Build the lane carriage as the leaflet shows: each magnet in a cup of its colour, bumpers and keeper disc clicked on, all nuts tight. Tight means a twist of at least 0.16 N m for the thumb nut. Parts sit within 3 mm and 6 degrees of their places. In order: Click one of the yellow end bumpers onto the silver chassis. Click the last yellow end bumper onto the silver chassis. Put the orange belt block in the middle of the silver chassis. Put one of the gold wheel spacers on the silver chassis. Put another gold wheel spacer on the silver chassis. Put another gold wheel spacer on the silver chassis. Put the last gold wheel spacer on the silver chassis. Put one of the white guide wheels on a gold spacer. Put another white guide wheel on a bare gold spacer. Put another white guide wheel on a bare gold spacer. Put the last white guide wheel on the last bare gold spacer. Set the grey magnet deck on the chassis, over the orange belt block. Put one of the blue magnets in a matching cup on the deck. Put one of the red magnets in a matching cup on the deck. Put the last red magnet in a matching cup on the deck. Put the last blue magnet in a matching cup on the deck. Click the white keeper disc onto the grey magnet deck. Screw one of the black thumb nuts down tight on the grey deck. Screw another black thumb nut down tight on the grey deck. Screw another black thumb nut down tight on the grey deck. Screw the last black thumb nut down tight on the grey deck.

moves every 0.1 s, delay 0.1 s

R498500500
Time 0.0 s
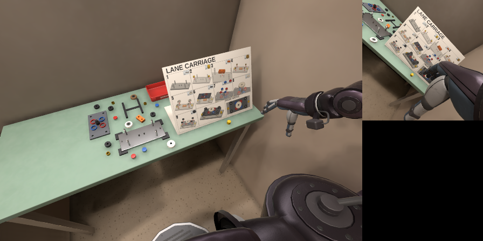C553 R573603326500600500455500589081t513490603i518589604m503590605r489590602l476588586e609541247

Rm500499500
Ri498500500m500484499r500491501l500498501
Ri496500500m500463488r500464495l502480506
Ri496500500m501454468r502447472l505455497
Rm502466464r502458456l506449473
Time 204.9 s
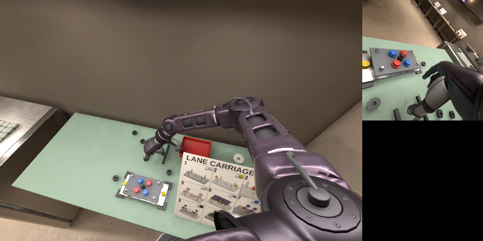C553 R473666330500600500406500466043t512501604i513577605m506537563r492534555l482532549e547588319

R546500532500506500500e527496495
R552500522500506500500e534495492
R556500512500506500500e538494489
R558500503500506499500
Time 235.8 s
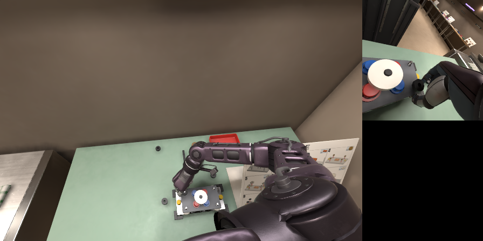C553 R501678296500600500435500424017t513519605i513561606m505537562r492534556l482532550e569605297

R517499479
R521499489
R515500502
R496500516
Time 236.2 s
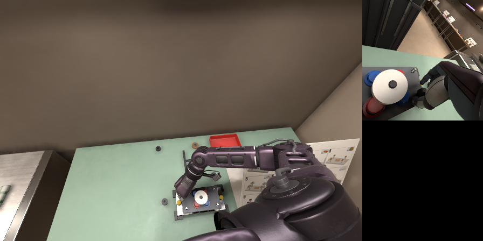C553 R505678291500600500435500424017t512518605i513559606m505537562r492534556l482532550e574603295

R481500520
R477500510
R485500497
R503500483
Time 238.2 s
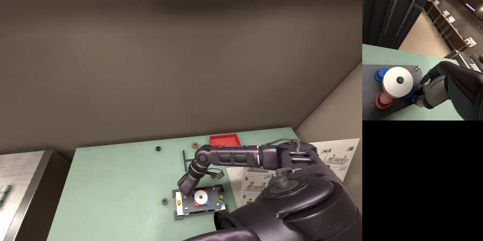C553 R507678292500600500435500424016t513519605i513559606m505537562r492534556l482532550e575603294

R488499509
R478500516
R477500510
R484500497
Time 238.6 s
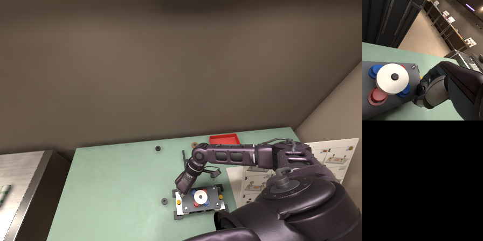C553 R503678295500600499435499424018t513519605i513562606m505537562r492534556l482532550e571605296

R502500484e507497498
R517499479
R522499488
R514500502
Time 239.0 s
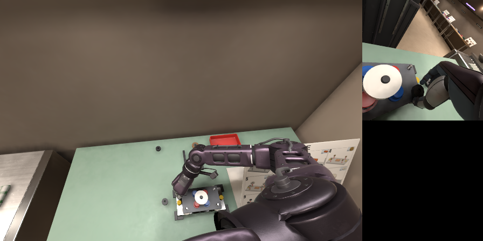C553 R503678291500600500435500424019t510516605i513559606m505537562r492534556l482532550e572604295

R496500516
R481500520
R478500510
R484500498
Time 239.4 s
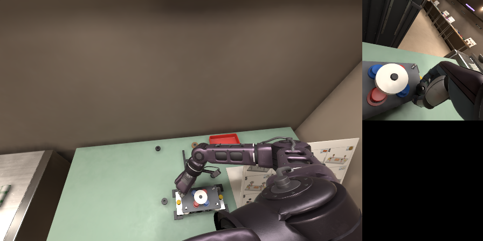C553 R501678296500600500435499424017t513519605i513562606m505537562r492534556l482532550e569605297

R502500483
R517499479
R521499488
R514500502
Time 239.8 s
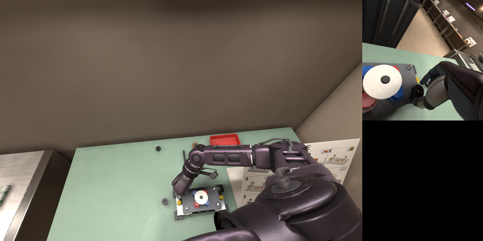C553 R504678290500600500435500424018t511517605i513559606m505537562r492534556l482532550e574604294

R497500516
R482500520
R478500510
R484500498
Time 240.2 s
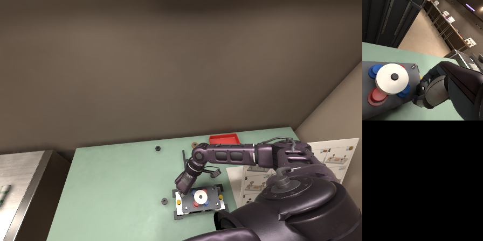C553 R503678295500600499435499424018t513519605i513562606m505537562r492534556l482532550e571604296

R502500483
R517499479
R521499488
R514500502
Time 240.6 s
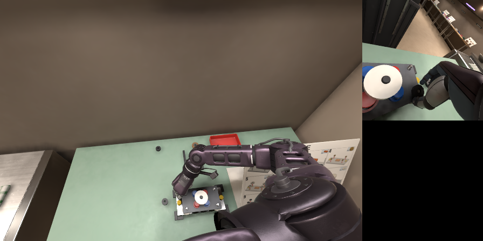C553 R504678290500600500435500424018t511517605i513559606m505537562r492534556l482532550e574604294

R496500516
R481500520
R477500510
R484500497
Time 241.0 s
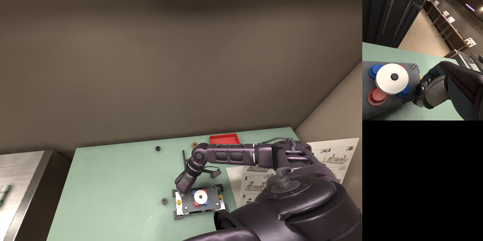C553 R501678296500600500435499424017t513519605i513562606m505537562r492534556l482532550e569605297

R502500483
R517499479
R521500489
R515500502
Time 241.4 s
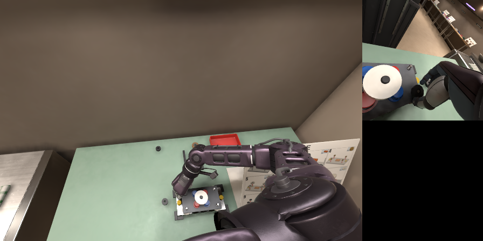C553 R504678290500600500435500424019t511517605i513559606m505537562r492534556l482532550e574604294

R497500516
R481500519
R477500510
R484500497
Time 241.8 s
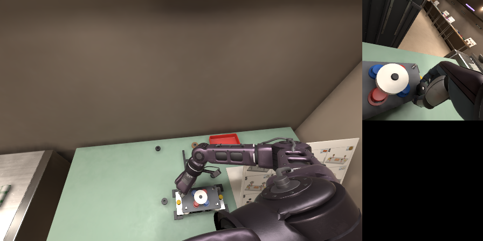C553 R501678296500600500435499424017t513519605i513562606m505537562r492534556l482532550e569605297

R502500483
R517499479
R521499489
R515500502
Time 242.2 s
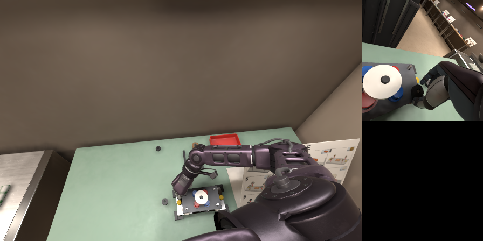C553 R503678291500600500435500424019t510516605i513559606m505537562r492534556l482532550e572605294

R497500515
R482500519e483503511
R478500510
R484500498
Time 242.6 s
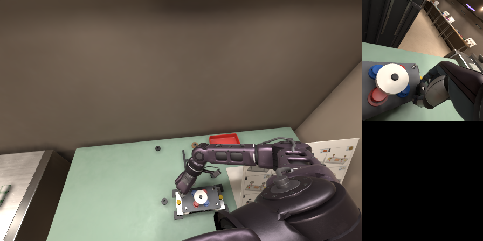C553 R502678296500600500435499424018t513519605i513562606m505537562r492534556l482532550e569605297

R501500484
R516499479
R521500488
R515500502
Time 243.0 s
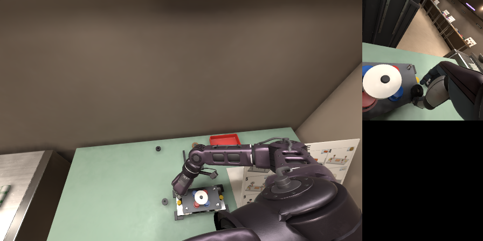C553 R503678291500600500435500424019t510516605i513559606m505537562r492534556l482532550e572604295

R497500516
R481500520
R477500510
R484499497
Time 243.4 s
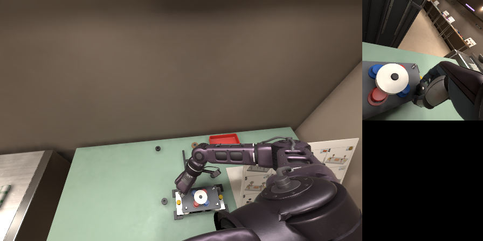C553 R501678296500600500435499424017t513519605i513562606m505537562r492534556l482532550e569605297

R502500483
R517499479
R522500488
R514500502
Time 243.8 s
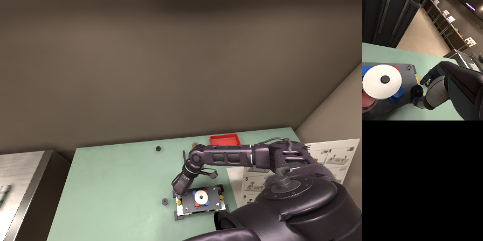C553 R503678291500600500435500424019t510516605i513559606m505537562r492534556l482532550e572604295

R497500516
R481500520
R478500510
R483499499
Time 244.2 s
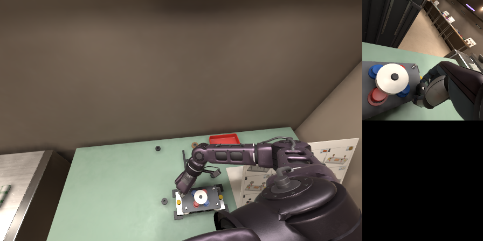C553 R501678296500600500435499424017t513519605i513561606m505537562r492534556l482532550e569605297

R502500483
R517500479
R521500488
R514500502
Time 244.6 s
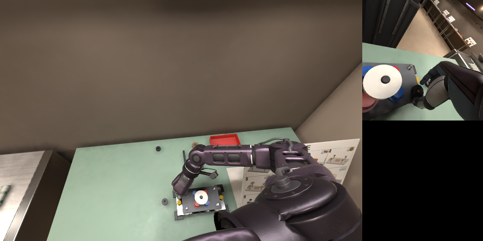C553 R504678290500600500435500424018t512517605i513559606m505537562r492534556l482532550e574604294

R496500516
R482500521
R480499513
R488499503
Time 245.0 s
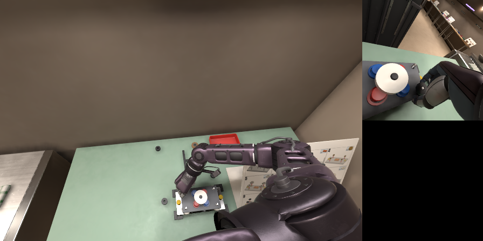C553 R502678296500600500435499424018t513519605i513562606m505537562r492534556l482532550e569605297

R500500492
R508500488
R508500491
hold
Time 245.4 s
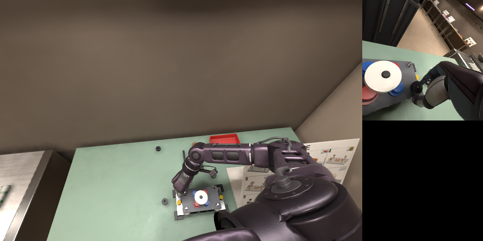C553 R502678294500600500435500424016t513519605i513559606m505537562r492534556l482532550e571605296

hold
hold
Rt500505500i500494500
hold
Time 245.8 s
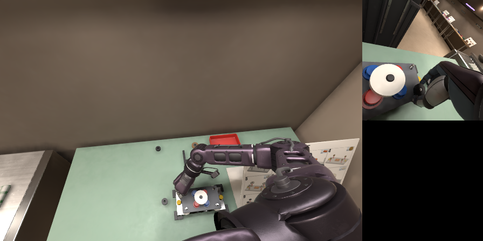C553 R503678293500600500435500424016t513519605i513559606m505537562r492534556l482532550e572604295

Rt500505500i500498500
Rt500506499i501491498
Rt502520493i504477491m500500498r500500498l501501499
Rt504532485i507465483m500500497l501500498
R499500500500504500500t504535482i507463479r500500497l501500498
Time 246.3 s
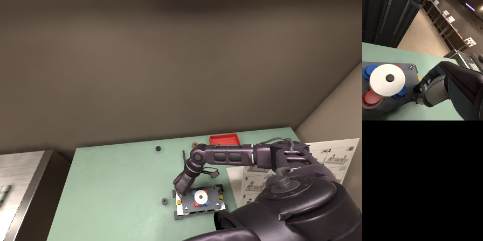C553 R503678293500600500435500424010t514524604i513556606m506537560r492534554l482533549e572604296

R499500500500510500500t503531485i506466482m500500497l501500498
R500501499500515500500t501526489i505471487r500500498l501500498
R500500499501517500500m500500497r500500498l500500498
R500500499501518499500t503527488i505470486r500500498l500500498
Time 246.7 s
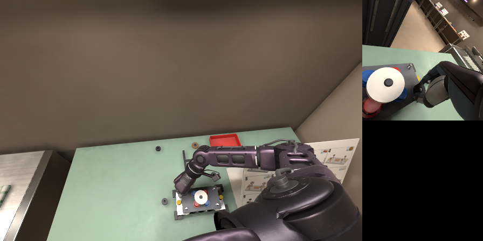C553 R503678293500600500422500437009t511524604i514556606m506537557r492534552l483533546e575604293

R499500500500518500500t505531486i505467483m500500497r500500498l500500498
R499500500500517500500t507532484i506465481r500500498
R499500501500517500500t509534483i506465480m500500498r500500498l500501499
R499500501500517500500m500501498r500501498l500501499
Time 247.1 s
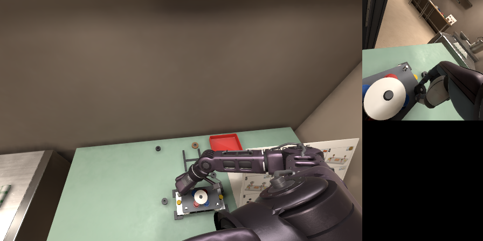C553 R503679293500600500409500457008t508525604i514555605m506537554r492534549l482533544e578603290

R499500501500518500500t511534483i506465481
R499500501501518500500t512534483l500501499
R499500502501518500500
R499500502501515500500t515534482r500501499
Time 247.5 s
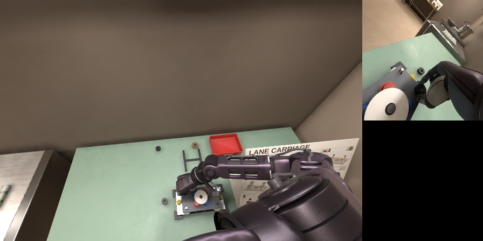C553 R503679293500600500402500481008t506525603i515554605m506538553r492535548l482534543e582604286

R499500502500511500500
R500500502500508500500
R500500502501507499500t517534482r499501499l500501500
R499500502501507499500
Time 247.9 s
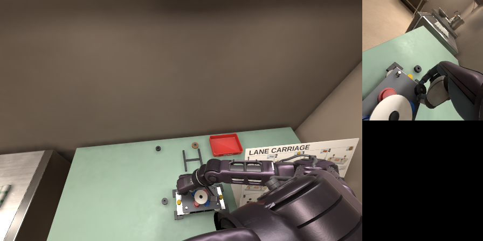C553 R503679293499600499400499492008t506525603i515555605m506538553r492535547l482535543e583605283

R500500502501507499500
R499500500500498500500
Rt518534481i506466481
hold
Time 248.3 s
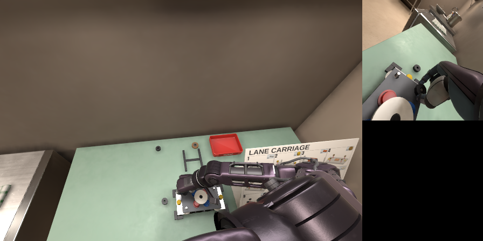C553 R502679293499600500400499493009t507525603i514554605m506538553r491536547l482536543e583605282

hold
R500500500t518536481i507467483
Rt513525490i503477490
Rt503506499i501494499
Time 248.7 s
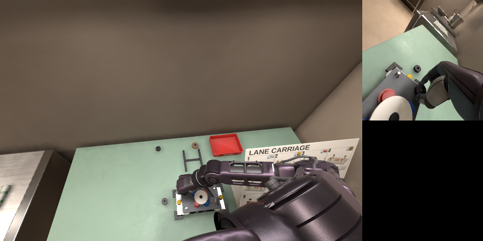C553 R503679293500600500400500493009t509524604i515555605m506538553r491536547l482536543e583605282

R500500500500500500500t499499500i499501500
Rt499496500i498503500
R499499499t501492500i499506500m500500501r500500501l500500501
R499497500t503488500i498511499m500499505r500499503l500498502
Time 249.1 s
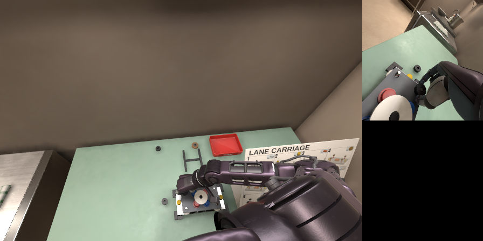C553 R503678293499600500400499493016t508520604i515559606m506538553r491536547l481536543e583605282

R499492500t504492500i498509499m500500505l501498505
R499481500500501499500t503497501i498503500m500500505r500498505l500499503
R493472497500499499500m500500505r500500503l501498503
R476472493500494499500t501501500i500498500r500500503l501499502
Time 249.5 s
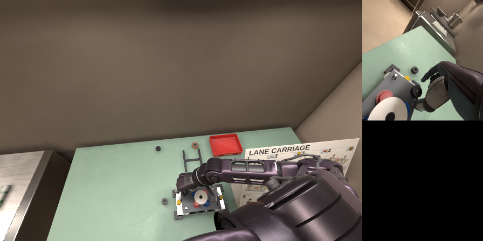C553 R502673293500600500400500493027t511513604i512567605m506537559r491534552l482534547e584603282

R458481489500489500500t501501500l501499502
R449498487500486500500m500500501r500500502
R453517488500486500500l500500501
R470535492500490500500
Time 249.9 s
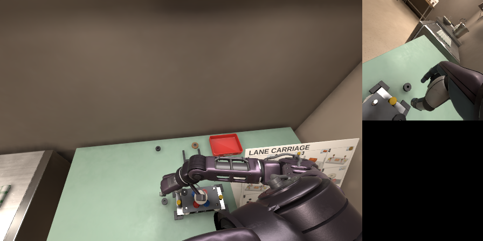C553 R487669288500600500402500478025t512514604i513565605m506537562r491534554l482532549e575609286

R488543496500495500500r500500501
R499540498
R501531499r500499501
R500522500
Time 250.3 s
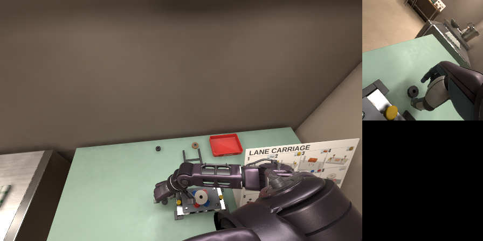C553 R482684287500600500404500471025t512514604i513565605m506537562r491534555l482532550e564616285

R499515500
R499508499
hold
hold
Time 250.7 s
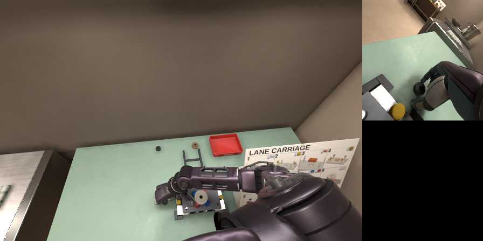C553 R482690287500600500404500471025t512514604i513565605m506537562r491534556l482532550e562618284

hold
R499499500t500505500i500496500
R498499500
Rt500505500i500496500
Rt500504500i500496500
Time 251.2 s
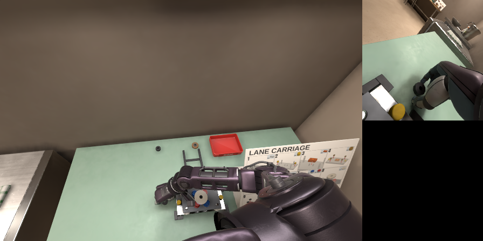C553 R482689287500600500404500472018t512518605i513561605m506537562r491534556l482532550e562618284

Rt500504500i500496500
Rt500504500i500496500
Rt500504500i500496500
Rt500505500i500496500
Rt500503499
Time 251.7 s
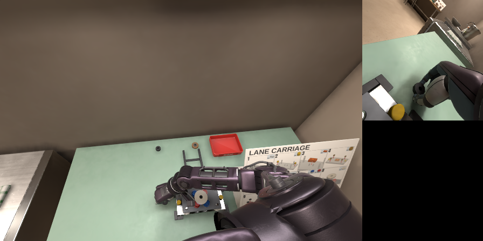C553 R482689287500600500404500472012t512522605i513557605m506537562r491534556l482532550e562618284

Rt501508498i501493498m500500498r500500498l500501499
Rt501511496i502489496m500500497l501500498
Rt501511497r500500497l501500498
Rt501512497i502488497m500500497l501501498
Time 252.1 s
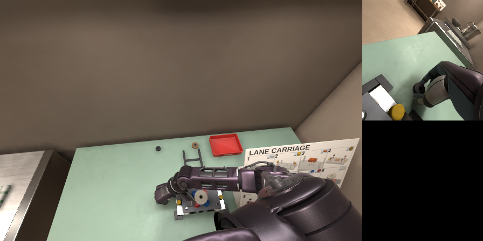C553 R482689287500600500404500472011t513523604i513556605m506537560r491534554l482533549e562618284

Rr500500498l501500498
Rm500500497r500500498l500500498
Re500498504
Ri501488497m500500498r500500498l500500498e499493514
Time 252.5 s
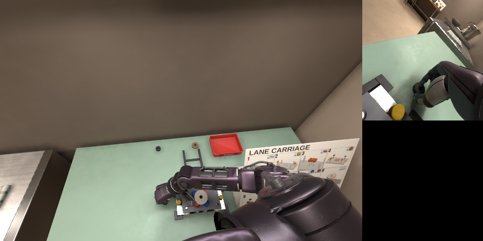C553 R482689287500600500404500472011t513523604i514556605m506537556r492533551l482533546e562618285

Rm500500498r500500498e498488521
Re497486523
Rm500500498r500501498l500501499e495486523
Re494487522
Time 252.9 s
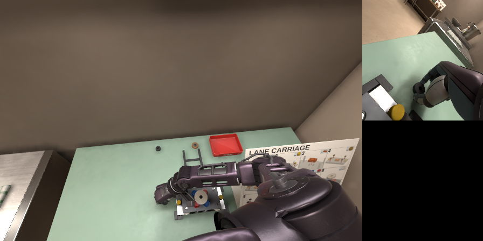C553 R482689287500600500404500472011t513523604i513556605m506537554r492533549l482533544e561614291

hold
Re497495509
hold
hold
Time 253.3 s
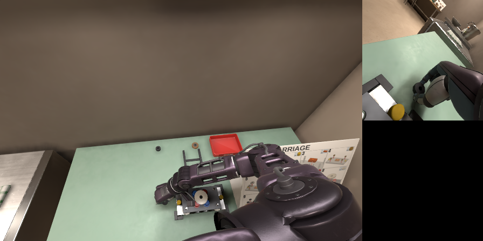C553 R482689287500600500404500472011t513523604i513556605m506537553r492534548l482534543e559611297

hold
R499484500
R499469500500499500500
R500459499500497500500
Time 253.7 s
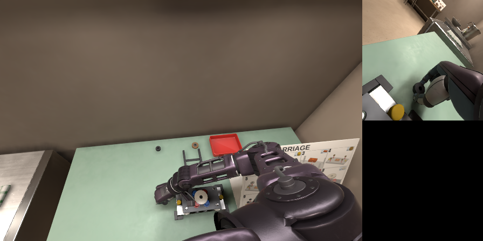C553 R482685287500600500404500471011t513523604i513556605m506537553r492534548l482534543e562608298

R500459499500494500500
R501467499500488500500
R502479498499483500500
R505487497499480500500
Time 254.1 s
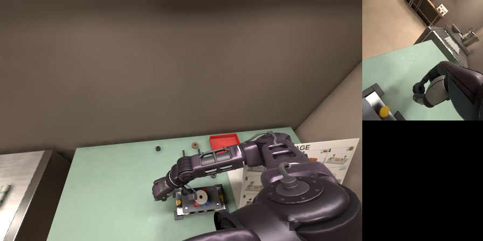C553 R482671287500600501408500460011t513523604i513556605m506537553r492534548l482534543e563601304

R507490496499480500500
R510492495500480500500
R511494495500480500500
R512496494500480500500
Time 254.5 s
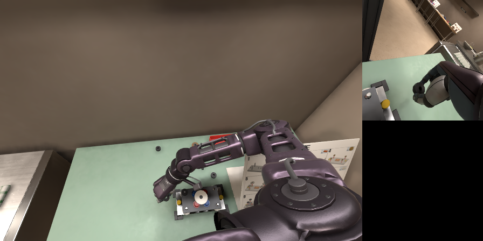C553 R485667285500600500421500439011t513523604i513556605m506537553r492534548l482534543e562597308

R512497494500480499500
R512497495500480499500
R512499495500480499500
R513500495500480500500
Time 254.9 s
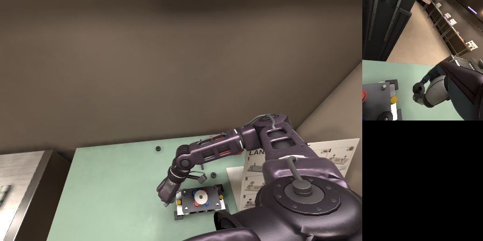C553 R491666283500600500443500418011t513523604i513556605m506537553r492534548l482534543e561594311

R513500494499480500500
R512501494500480499500
R512502494500480499500
R512503494500480500500
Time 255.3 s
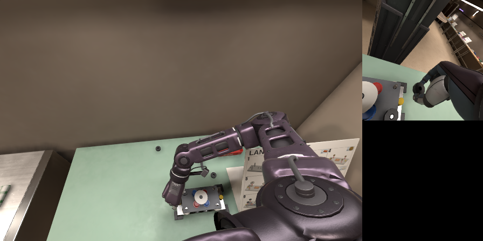C553 R496666281500600500469500405011t513523604i513556605m506537553r492534548l482534543e559594312

R512504494500480500500
R511505495500480500500
R510506496500481499500
R508509496500481499500
